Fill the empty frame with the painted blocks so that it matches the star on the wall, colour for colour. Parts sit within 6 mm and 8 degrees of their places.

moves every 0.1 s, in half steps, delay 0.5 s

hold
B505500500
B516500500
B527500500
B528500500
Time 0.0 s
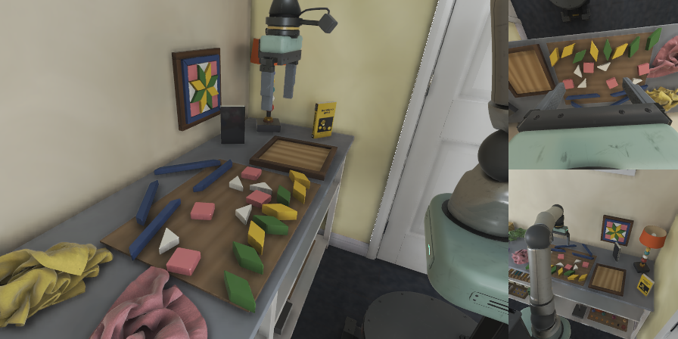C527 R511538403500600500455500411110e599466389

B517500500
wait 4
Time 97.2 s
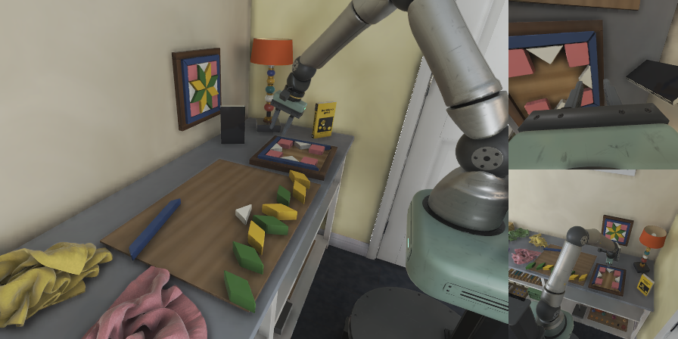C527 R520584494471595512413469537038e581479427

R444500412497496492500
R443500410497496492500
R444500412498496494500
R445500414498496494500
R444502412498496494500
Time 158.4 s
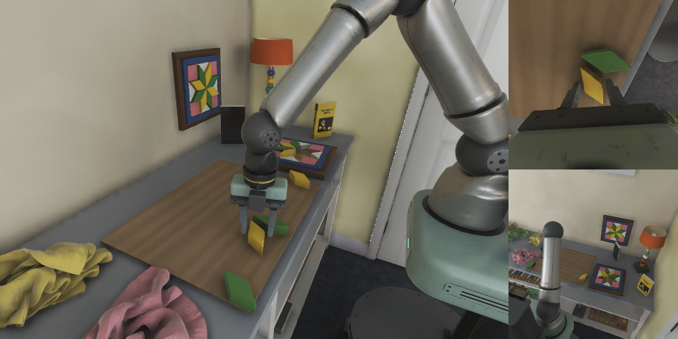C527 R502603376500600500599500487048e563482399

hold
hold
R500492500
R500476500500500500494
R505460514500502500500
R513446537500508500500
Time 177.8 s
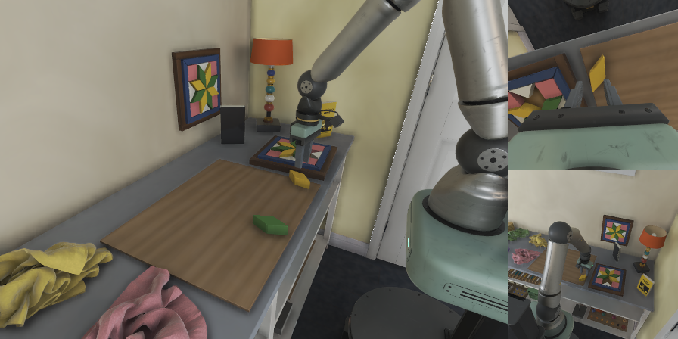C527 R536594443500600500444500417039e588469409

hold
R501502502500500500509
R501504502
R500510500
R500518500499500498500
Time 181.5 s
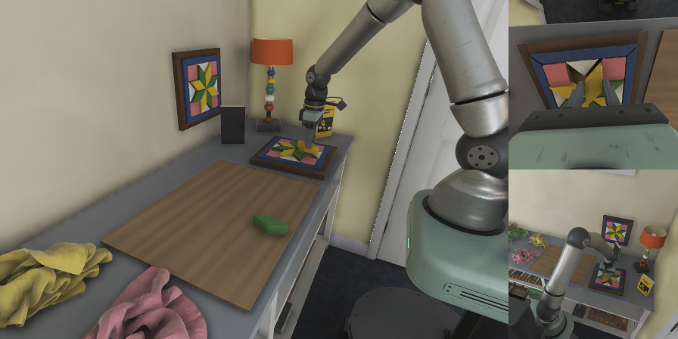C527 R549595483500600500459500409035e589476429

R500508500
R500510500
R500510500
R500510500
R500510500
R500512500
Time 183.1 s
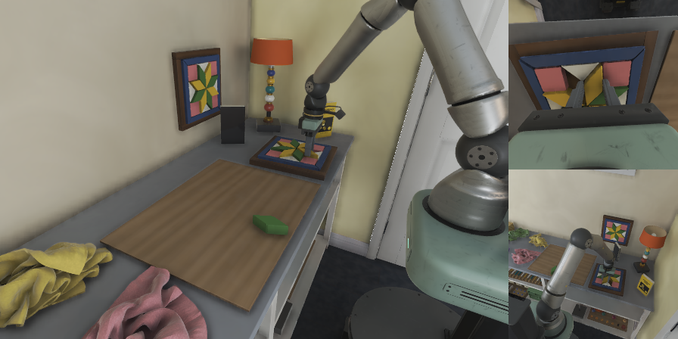C527 R549602483501600500460500408035e586478432

hold
hold
R499498498
R498486497
R496472491
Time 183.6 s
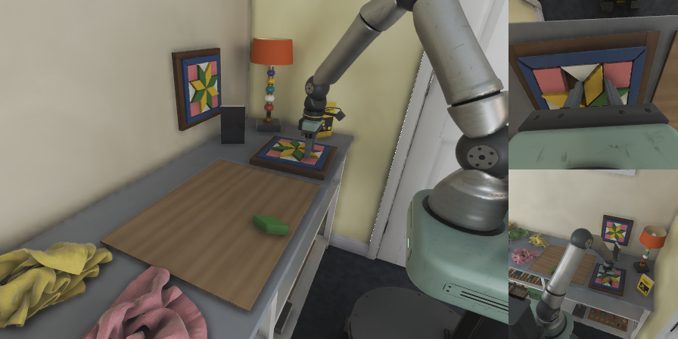C527 R549603483500600500460500408049e586479432

R487462463
R474460431
R466468412500502500500
R465482403
R464494398
R462498400500502500500
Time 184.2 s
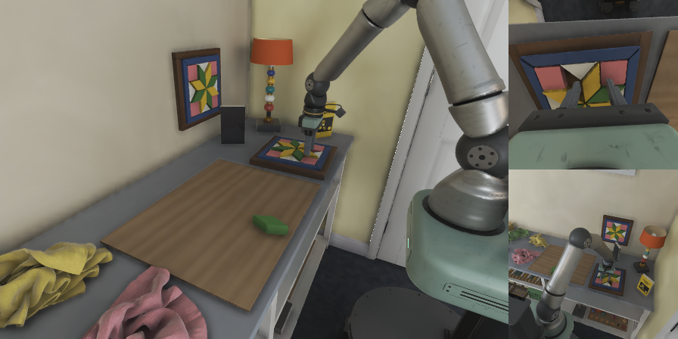C527 R548599481500600500460500408049e587477430

R462500400
R462500400
R462500400498502501500
R462500400
R464500398
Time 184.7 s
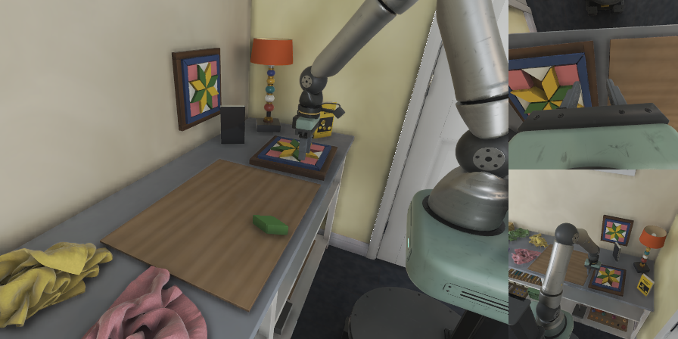C527 R539593455500600500459500409049e588471416

R463500397
R462500400500502500500
R462500400
R462500400
R464502401
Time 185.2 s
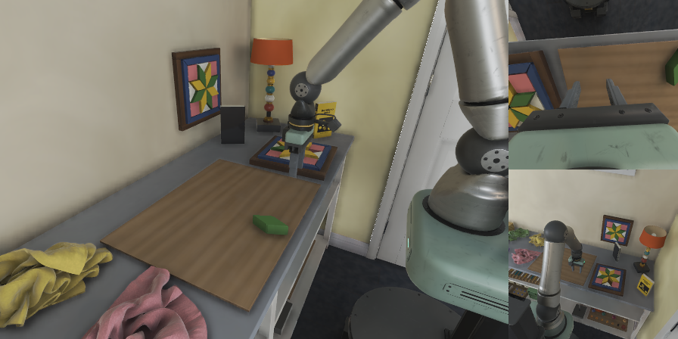C527 R528593427500600500457500410049e587469405

R465504407498502501500
R469506417
R480512446
R491520477500500500500
R497516495
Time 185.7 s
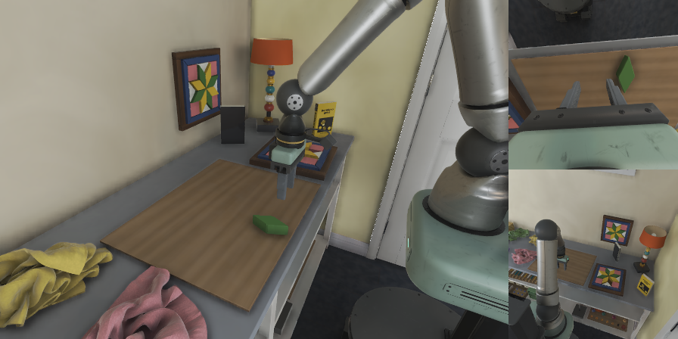C527 R518593399500600500457500410049e582469395

R499508498
hold
hold
hold
R501506502
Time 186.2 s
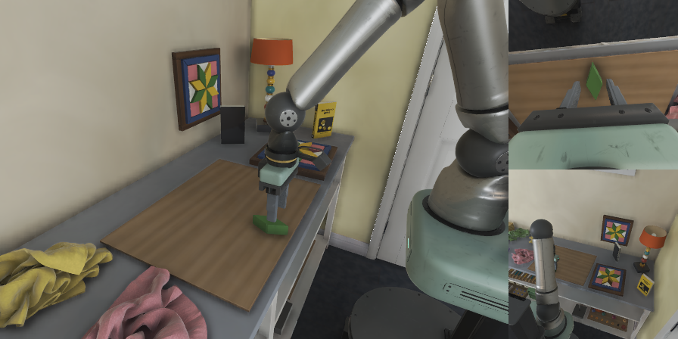C527 R512596384500600500456500410049e576472389

R503516501
R500526500
R500528500
R500524500
R500516500
hold
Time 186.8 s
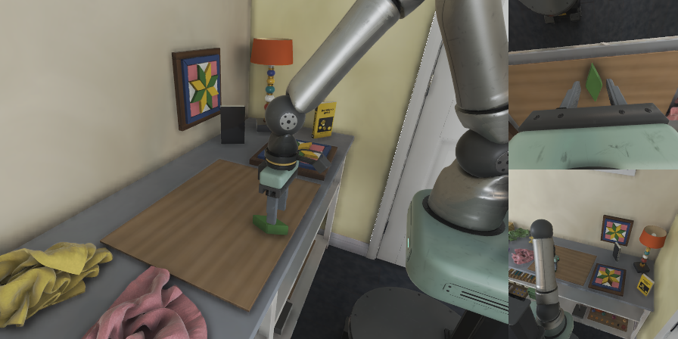C527 R513598384500600500456500410049e575473389

R500500500500502500500
R500500500
hold
R500500500500500500480
hold
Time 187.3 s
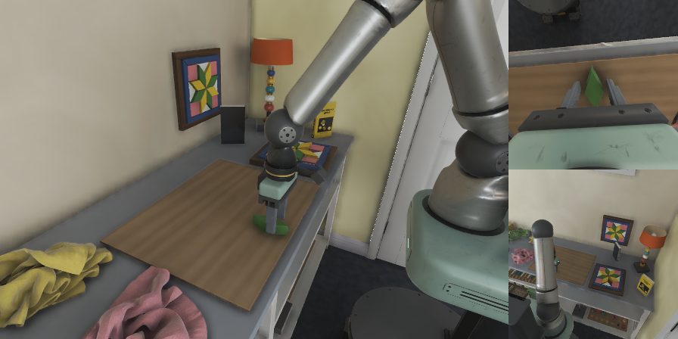C527 R513604384500600500456500410049e571475389

hold
hold
hold
R500500500500500500494
hold
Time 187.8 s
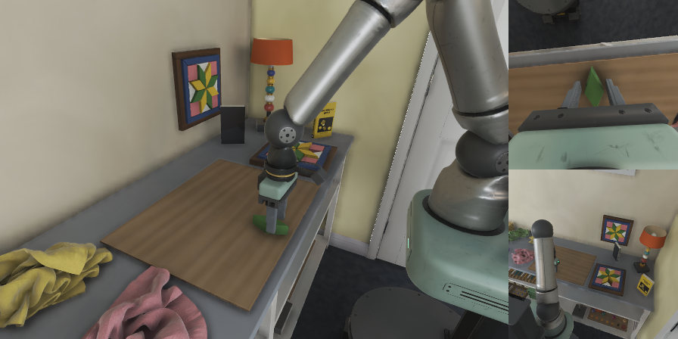C527 R513604384500600500455500411035e570476388

hold
R502484503
R504466509500498500500
R514450534500496500500
R525446561500492500500
R532458582500490500500
R536476594502490499500
R539488599502490499500
R539494599500488500500
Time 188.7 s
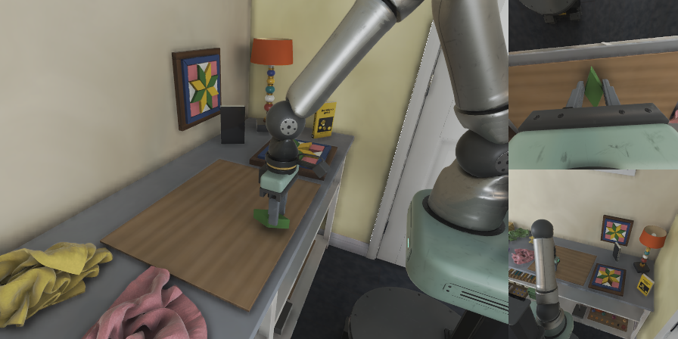C527 R513599386500600500456500410034e573474389

R540500601500488500500
R539500602500488500500
R540500601502488499500
R539500599502488499500
R539500599500488500500
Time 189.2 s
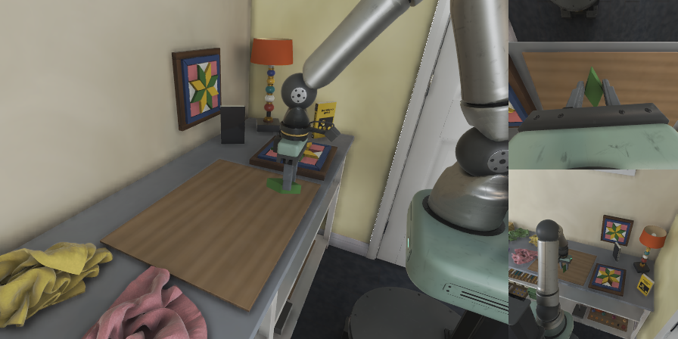C527 R523590410500600500465500406034e585468397

R539500602500490500500
R539500602502490499500
R539500599502488499500
R539500599500488500500
R540500601500488500500
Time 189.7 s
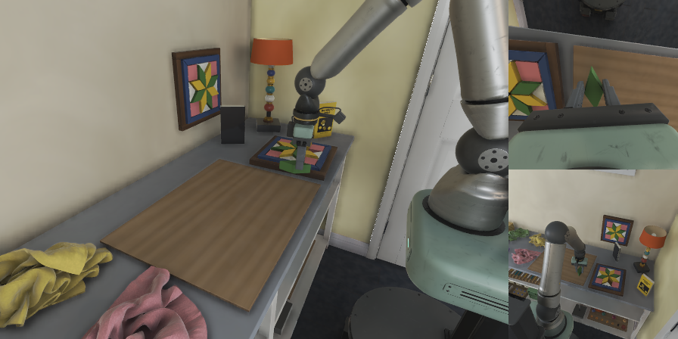C527 R534590438500600500476500403034e590468406

R540502601500488500500
R538502598503490501500
R536504592502490499500
R531506581500490500500
R519514552
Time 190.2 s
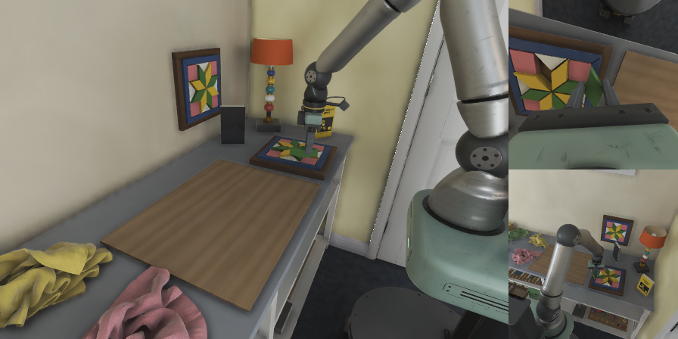C527 R545590466500600500487500401034e592470418

R508518522
R501514504
R501508502
R499504498
R499504498
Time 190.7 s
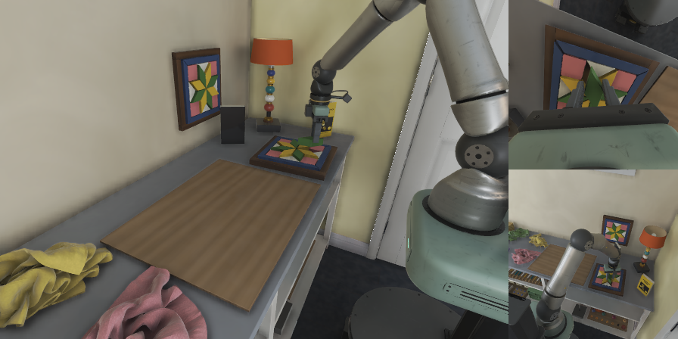C527 R555592491500600500496500400034e593475431

hold
R500500500
hold
hold
R500502500500498500500
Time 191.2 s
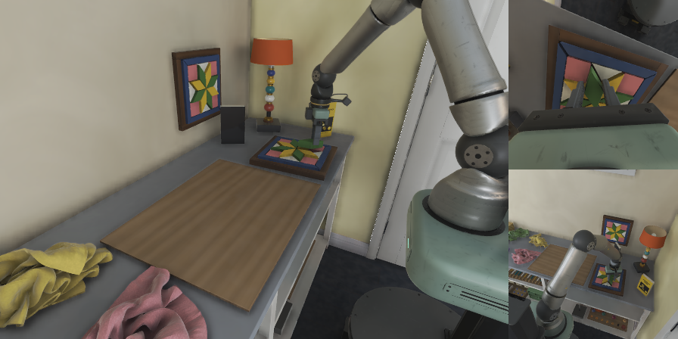C527 R555595492500600500496500400034e592477434

R500504500
R500506500
R500510500
R499512498
R497510499
R496508501
R496510501
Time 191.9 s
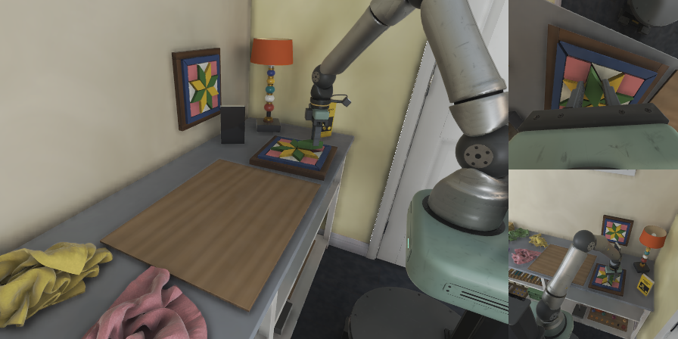C527 R555596492500600500497500400034e592477434

R500510500
R504508499
R507508500
R504510499
R502512499
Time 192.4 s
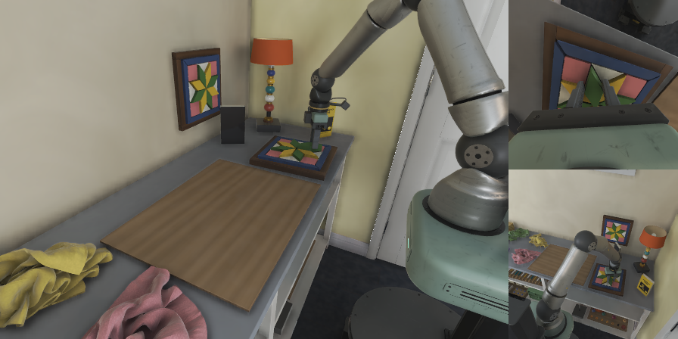C527 R554598492500600500497500400034e591479436

R500510500
R500508500
R500506500
R500504500
hold
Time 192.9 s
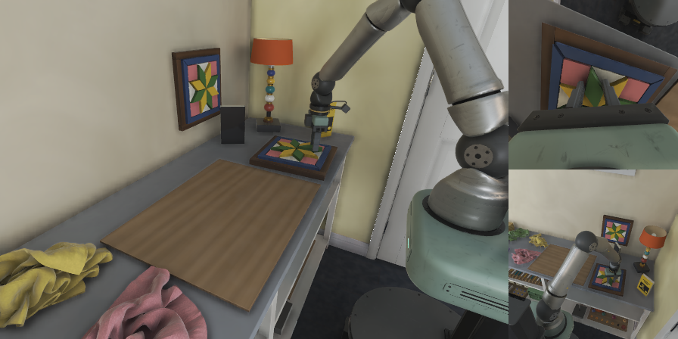C527 R555601492500600500497500400034e591479437

hold
R500502500502500499510
R500502500502500499505
hold
hold
R500496500
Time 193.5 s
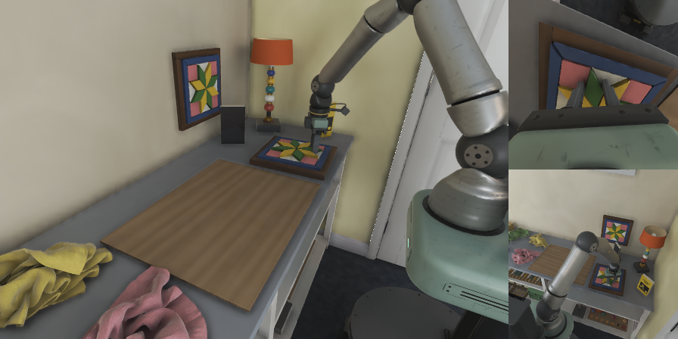C527 R555603492500600500497500400034e590480438

R500482500
R500468500
R500466500
R500472500
R499484498
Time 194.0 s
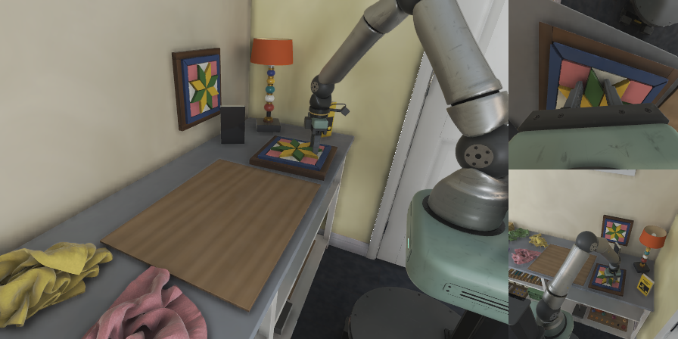C527 R555603492500600501497501400039e590480438

hold
hold
R500498500498500501540
R500488500498500501540
R498472501500500500540
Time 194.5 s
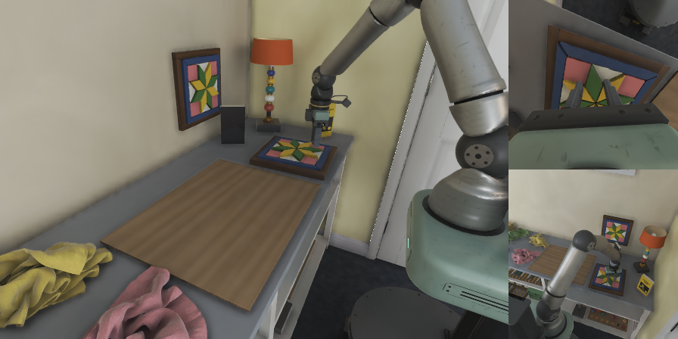C527 R555596492500600501497501400039e592477434

R494448502500500500521
R492430503
R490426500
R488430501
R488442501
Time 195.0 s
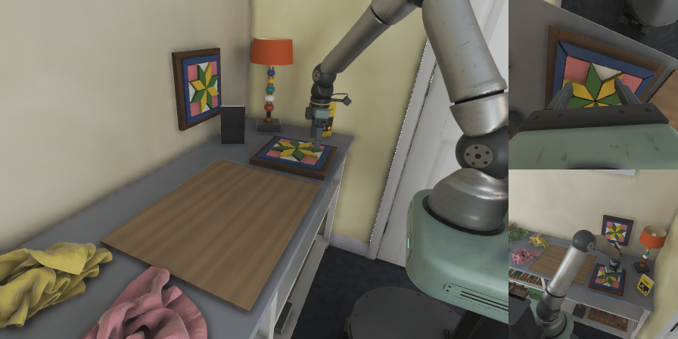C527 R555594491500600500497500400079e593477434

R490456500
R493470500
R496482501
R498490501
hold
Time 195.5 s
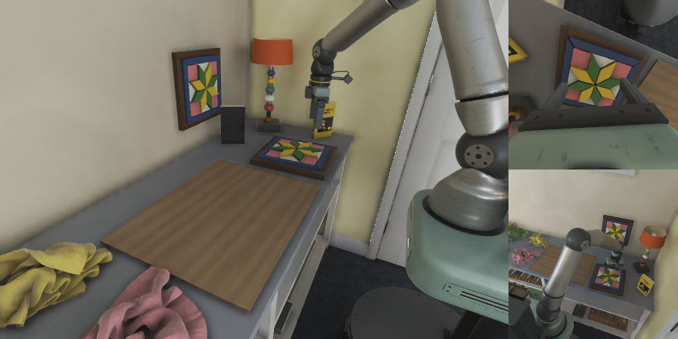C527 R553575492500600500497500400100e596472427

hold
R500500500
hold
hold
hold
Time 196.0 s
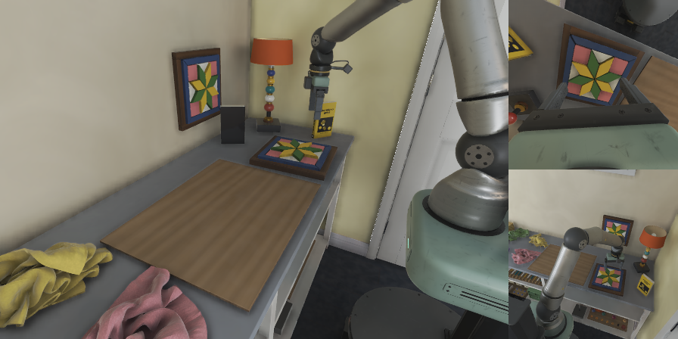C527 R551569492500600500497500400100e597471425

hold
hold
hold
hold
hold
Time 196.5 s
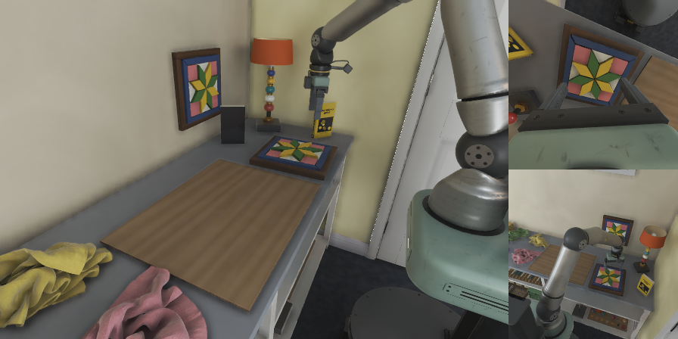C527 R551569492500600500497500400100e597471425

hold
hold
hold
hold
hold
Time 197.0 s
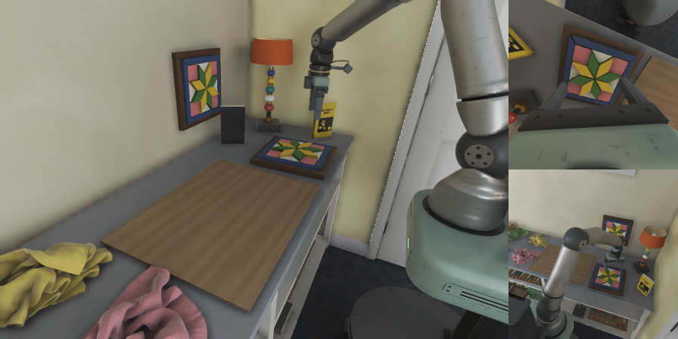C527 R551569492500600500497500400100e597471425

done
